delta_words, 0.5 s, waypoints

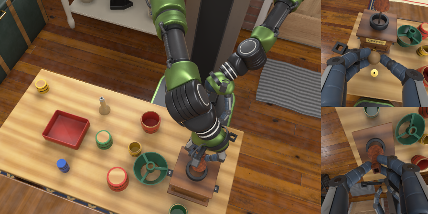R 136 763 301, 1 100 -1, -89 1 45, 7, tips 0 -12 145, 12 13 146, -12 12 147. L 182 835 449, -19 64 -75, -97 0 25, 15, tips 0 17 144, 12 -15 146, -12 -16 145. Base. Camera 990, 2 86 51, 100 -3 0

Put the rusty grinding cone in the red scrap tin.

R left 82 up 43 away 31 cw 7 close 7t500509497i500492497m500492497 L right 0 tipaway 0 close 15t500485494i500514494m500512496 B500500500
